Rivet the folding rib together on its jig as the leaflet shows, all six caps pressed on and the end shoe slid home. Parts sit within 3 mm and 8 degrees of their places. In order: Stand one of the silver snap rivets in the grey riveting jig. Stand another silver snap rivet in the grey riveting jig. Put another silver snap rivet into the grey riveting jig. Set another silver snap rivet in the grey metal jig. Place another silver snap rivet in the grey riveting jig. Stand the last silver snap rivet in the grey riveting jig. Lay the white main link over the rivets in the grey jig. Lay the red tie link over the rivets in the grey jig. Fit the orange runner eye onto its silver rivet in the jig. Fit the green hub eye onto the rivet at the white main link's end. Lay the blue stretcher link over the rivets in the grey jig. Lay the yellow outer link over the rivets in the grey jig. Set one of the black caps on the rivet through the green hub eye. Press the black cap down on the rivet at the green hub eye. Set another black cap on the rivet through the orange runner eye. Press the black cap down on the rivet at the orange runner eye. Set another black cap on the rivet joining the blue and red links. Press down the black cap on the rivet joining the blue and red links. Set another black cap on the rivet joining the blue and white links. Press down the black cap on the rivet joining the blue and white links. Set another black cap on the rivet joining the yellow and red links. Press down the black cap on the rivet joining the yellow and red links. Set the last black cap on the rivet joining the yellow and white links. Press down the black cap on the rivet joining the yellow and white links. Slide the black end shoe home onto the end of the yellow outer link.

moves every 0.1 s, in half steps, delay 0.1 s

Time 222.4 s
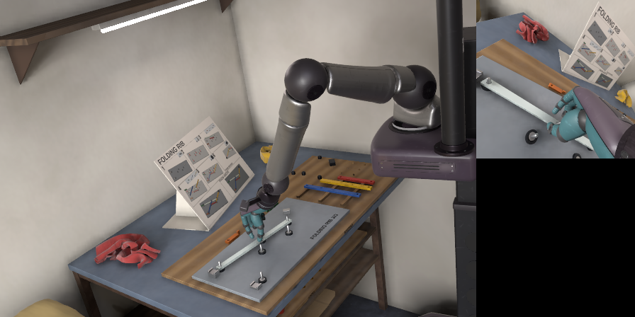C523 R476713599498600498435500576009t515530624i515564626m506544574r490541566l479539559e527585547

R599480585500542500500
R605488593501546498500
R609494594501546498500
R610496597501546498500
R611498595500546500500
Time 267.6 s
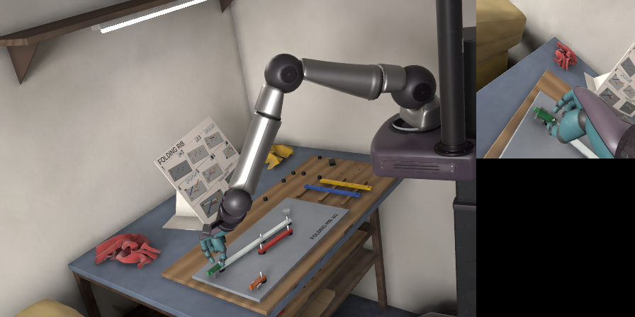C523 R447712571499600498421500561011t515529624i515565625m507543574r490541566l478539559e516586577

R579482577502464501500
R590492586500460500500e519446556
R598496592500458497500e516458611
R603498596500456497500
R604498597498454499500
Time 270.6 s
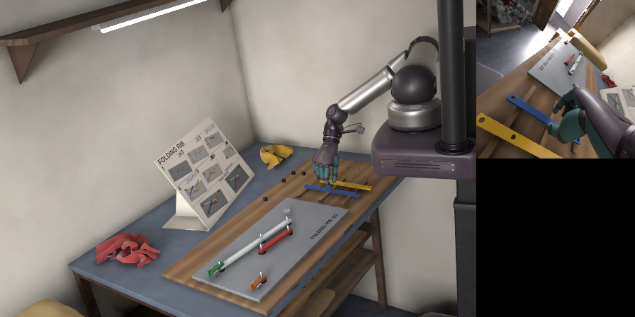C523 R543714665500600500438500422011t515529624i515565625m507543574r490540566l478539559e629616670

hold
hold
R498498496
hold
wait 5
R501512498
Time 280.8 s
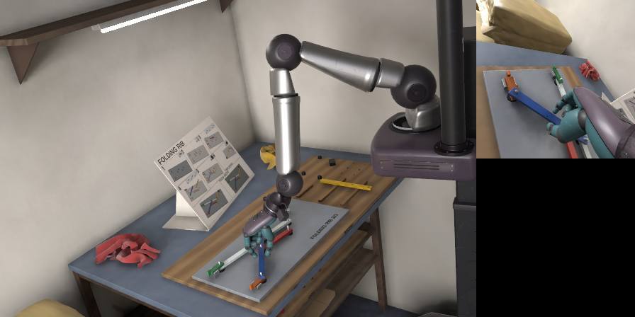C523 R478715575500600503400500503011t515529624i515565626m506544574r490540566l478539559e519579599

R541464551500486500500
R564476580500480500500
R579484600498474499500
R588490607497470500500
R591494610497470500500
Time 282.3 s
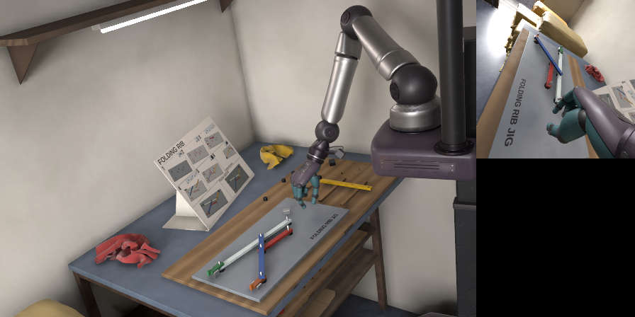C523 R522710630500600501412500452011t515529624i515565626m506544574r490540566l479539559e589587671

R547496566500486500500e710630521
R551496567500482500500
R565498581500478500500
R578498594498474499500
R587500606498470499500
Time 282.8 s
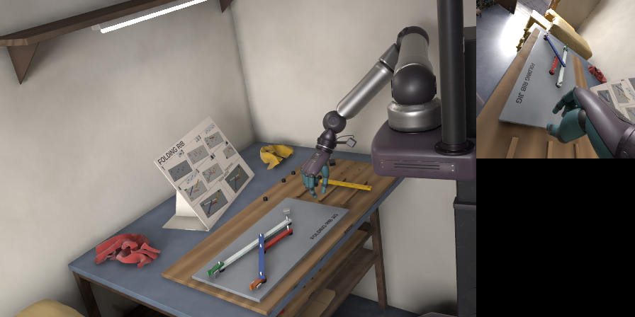C523 R533710646500600501419500441011t515529624i515565626m506544574r490540566l479539559e627610671

R588502607498470499500
R585504605498470499500e560544471
R578506597498472499500
R567510583498476499500
R552514566498480499500
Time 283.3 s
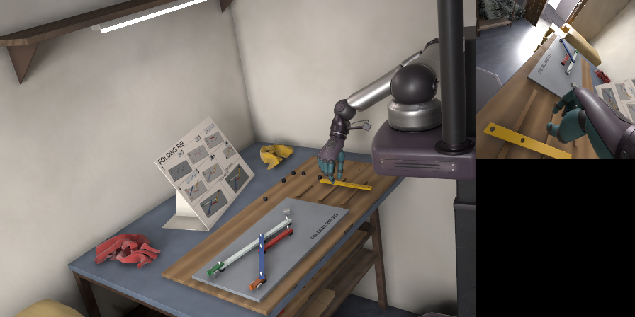C523 R550711667499600500433500426011t515529624i515565626m506544574r490540566l479539559e640619665

R536518545501486498500
R523518526501492498500
hold
R505506504
hold
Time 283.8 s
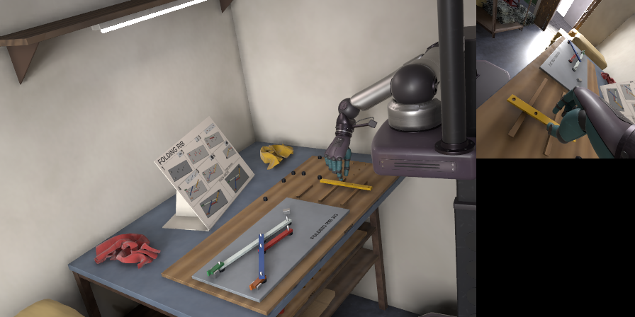C523 R555714674500600500438500422011t515529624i515565626m506544574r490540566l479539559e640621665

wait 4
R498500496
hold
hold
hold
R500498497
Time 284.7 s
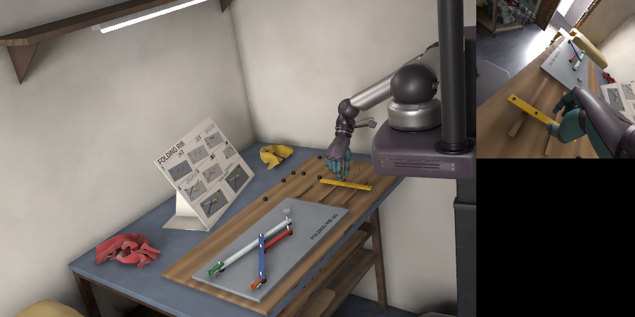C523 R555714673500600500438500422011t515529624i515565626m506544574r490540566l479539559e640621665

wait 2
R501510498
R501522498
R501532496
R500532497e494528501
R500526497
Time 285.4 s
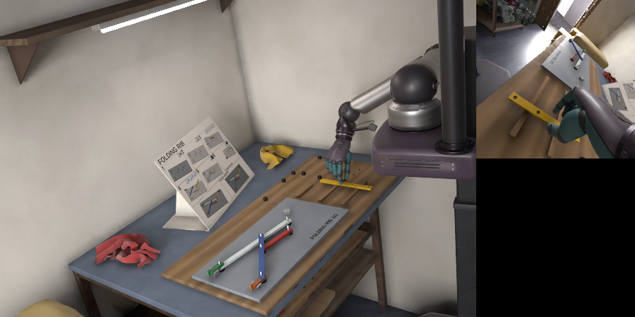C523 R555718673500600500438500422011t515529624i515565626m506544574r490540566l479539559e639624665

R501518498
hold
hold
hold
R500500497t501504500i501494500
hold
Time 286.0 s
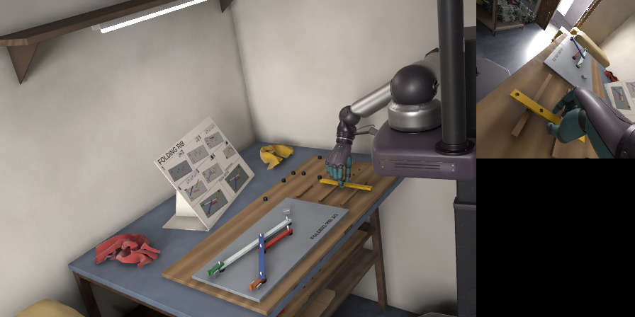C523 R555721673500600500438500422011t515529624i515565626m506544574r490540566l479539559e639626665

R500502497t500504500i501494500
Rt500501500i501494500
Ri500497499m500500499
Rm500500498r500500499l500500499
Rr500500498
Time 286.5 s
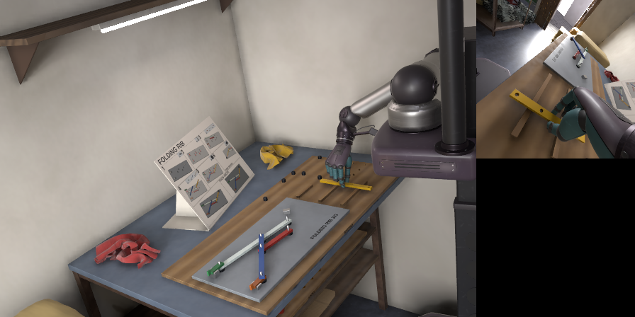C523 R555721673500600500438500422006t515531625i516559626m506544574r490540566l479539559e639626665

Rt500502499i500499499m500500498l500500498
hold
hold
hold
R498478496
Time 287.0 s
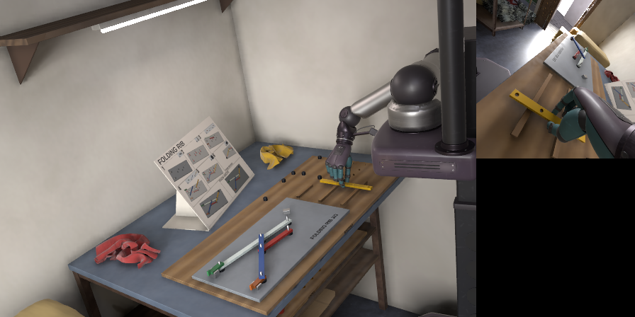C523 R555721673500600500438500422006t515531624i516560625m506544572r490540564l479539557e639626665

R493456492500502500500
R474436479500512500500
R450430460500524500500
R427438438500536500500e492452507
R411452425500544500500e477454512
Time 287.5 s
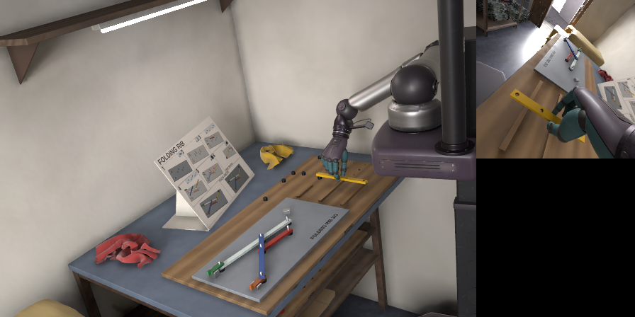C523 R548710668500600500430500429006t515531624i516559625m506544572r490540564l479539557e639618666

R402468418499548502500
R399480415499550502500
R397488414502550501500
R399496415502548501500
R409498421500544503500
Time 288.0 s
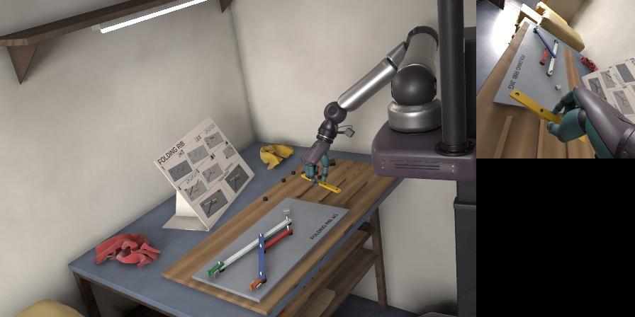C523 R528706651501600500410501457006t515531624i516559625m506544572r490540564l479539557e621602672

R422500431499538502500
R431498439499534502500
R427498441500536503500e248382420
R419498437502540501500
R421502441503540503500
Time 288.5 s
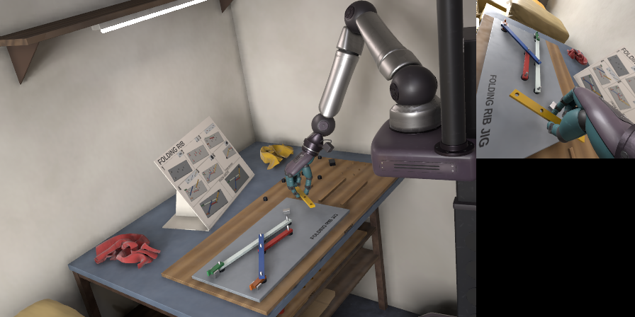C523 R511707637500600498401500483006t515531624i516559625m506544572r490540564l479539557e572576662

R429506448504536501500
R447512460504526501500
R466516472503518500500
R484514485
hold
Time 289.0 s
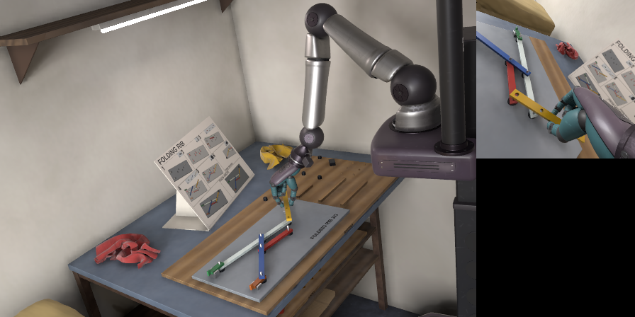C523 R501709629500600500400500502006t515531624i516559625m506544572r490540564l479539557e549573648

R500502497
hold
hold
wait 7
R502508501502502501500
R500516503
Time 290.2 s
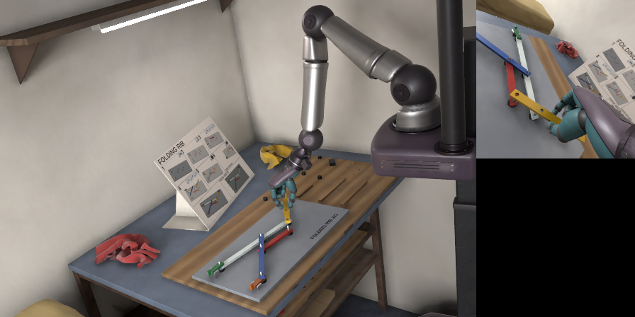C523 R500710629500600500400500502006t515531624i516559625m506544572r490540564l479539557e548574647

R500518503503502500500
R502514501
R502510501
R501510498
R500514500
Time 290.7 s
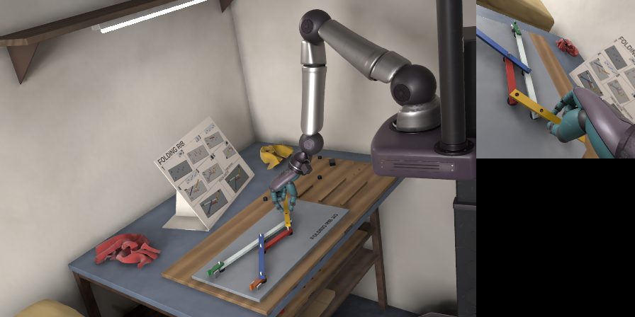C523 R500713630500600501400500503006t515531624i516559625m506544572r490540564l479539557e545577647

R501516498
R503514500
R503512500
R503508500
R501506498i500499500
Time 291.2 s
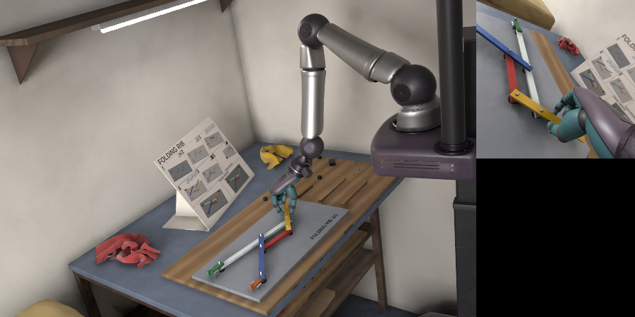C523 R500716630500600501400500503006t515531624i516559625m506544572r490540564l479539557e544579648

R501504498t500501500
Rt500499500i500501500
R502500501t500497500i500503500
hold
Ri499504500
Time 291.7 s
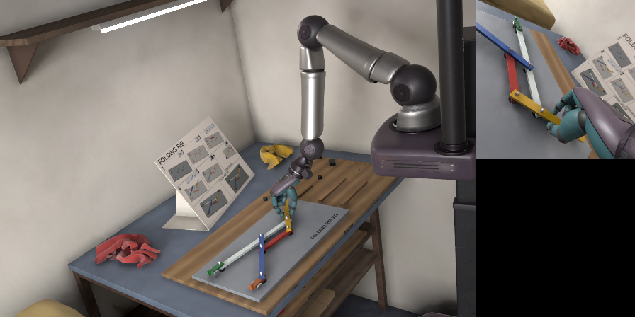C523 R500717629500600501400500503010t515528624i516562625m506544572r490540564l479539557e544580648

Rt500500501m500500501r500500501l500500501
Rm500500502r500500502l500500502
Ri500502500
Ri500501500
Rt500500499
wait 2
R502482501t500499500i500501500
R498468509499502502500
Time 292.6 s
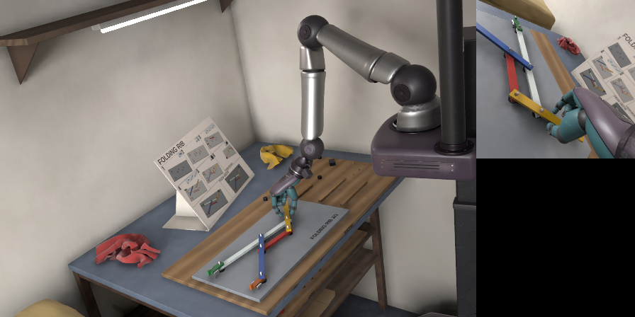C523 R500716630500600501400500503011t515528624i515565625m506544574r490540566l478539559e544580648

R488464537499506502500
R477472566499510502500m500499501
R466484596500514500500
R459490614500516500500
R457496623498518499500
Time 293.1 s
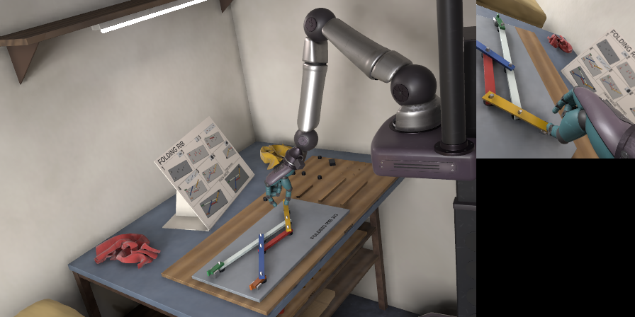C523 R495711643500600501400500510012t515528624i515565625m506543575r490540566l478539559e550577651

R457498623497518500500
R460500617499518502500
R463502609499516502500
R469506593500514500500
R474510577500510500500
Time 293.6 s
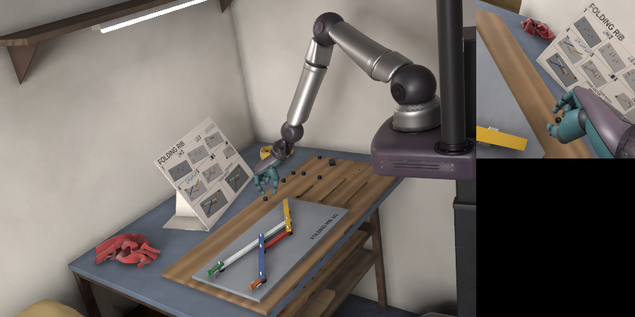C523 R486712667500600499402500522012t515528624i515565625m506543575r490540566l478539559e557583659

R482516555502508501500
R488518534
hold
R499506504
hold
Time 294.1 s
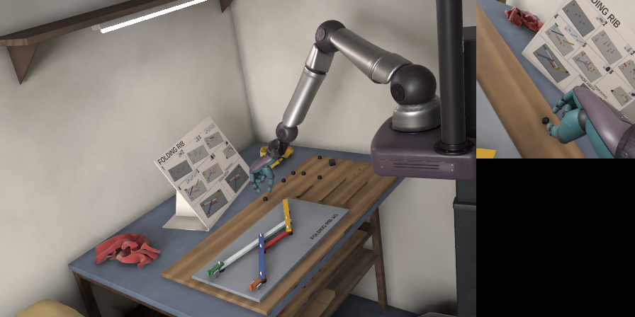C523 R483715674500600500403500525012t515528624i515565625m506543575r490540566l478539559e558589662

hold
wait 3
R501510498
R501522498
R501532498
R501534498
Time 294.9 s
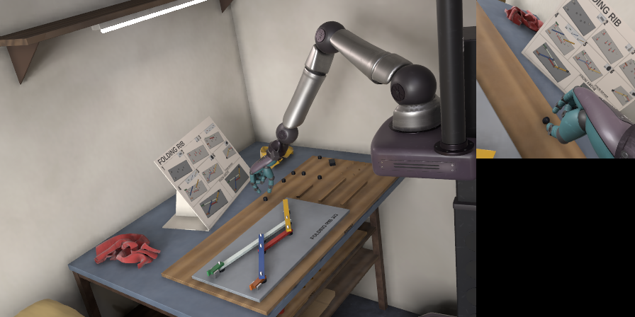C523 R483717674500600500403500525012t515528624i515565625m506543575r490540566l478539559e557591662

R500528500
R500518500500500500500
hold
R501502498
hold
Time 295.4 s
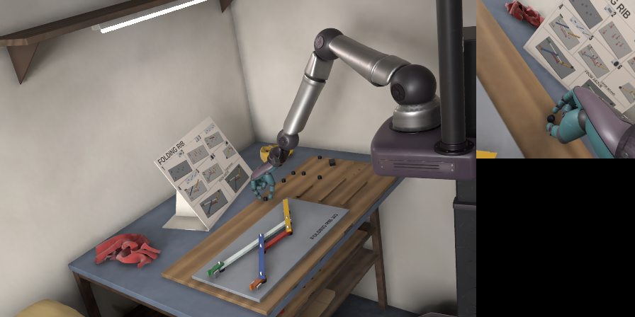C523 R483722674500600500403500525012t515528624i515565625m506543575r490540566l478539559e556595663

R501500498t500505500i500496500
hold
R501500498i500496500
Rt500504500i500495500
Rt500504500
Rt500501500i500498500
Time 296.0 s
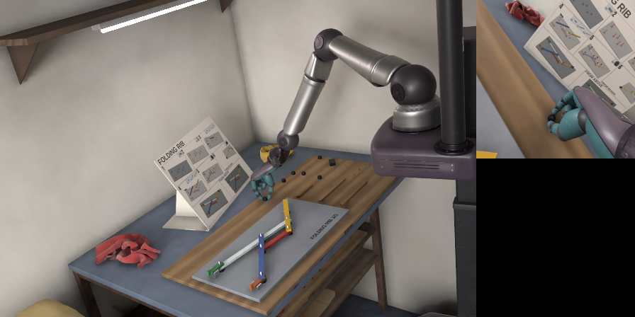C523 R483722674500600500403500525004t515533624i515561626m506543575r490540566l478539559e556595663

Rt501503499i501497499m500500498r500500499l500500499
Rt501505499i501495499m500500497r500500498l500500498
Ri501494499m500500497r500500497l501500497
Rt500505499m500500497
hold
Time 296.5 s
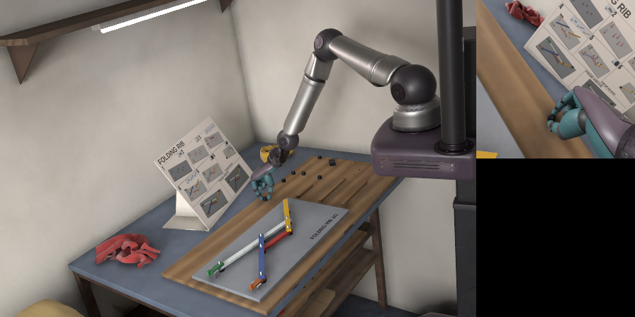C523 R483722674500600500403500525004t515533625i516560626m506543571r490540563l479539556e556595663

Rm500500498r500501499
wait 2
R500480497
R498460490
R490438468
R481430441
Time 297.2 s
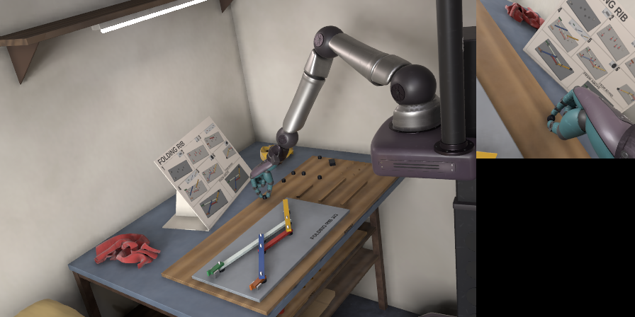C523 R483717673500600500403500525003t515533625i516559626m506543569r490541562l479539556e556590661

R469436411
R461448389
R457466375500502500500
R455478368
R455488365
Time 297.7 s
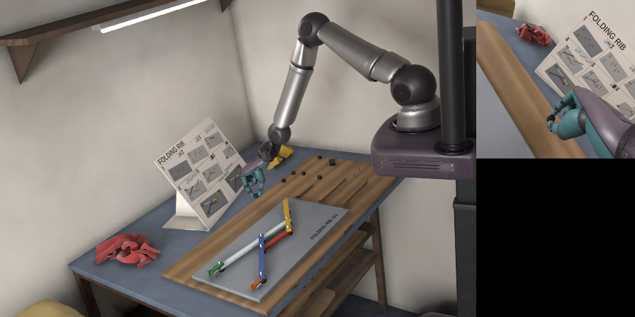C523 R475707651500600499403500526003t515533625i516559626m506543569r490541562l479539556e541576642

R455494365
R455496365
R456498367
R455498365
R455498365501502498500
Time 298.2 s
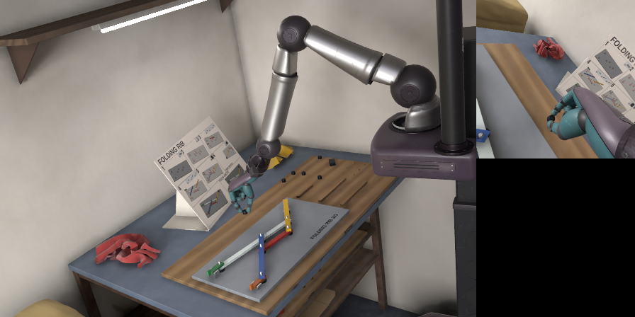C523 R465707623500600499403500526003t515533625i516559626m506543569r490541562l479539556e526573615

R455498365
R455498365
R456498367
R455500368
R457502372
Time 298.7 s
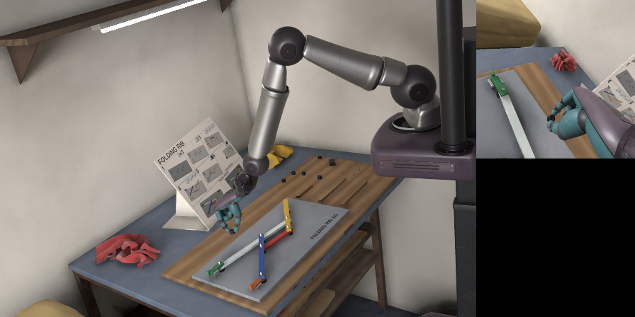C523 R455707595501600500404501527003t515533625i516559626m506543569r490541562l479539556e520575584

R460504378
R464504391
R471508409t501505499
R479512437
R489516460
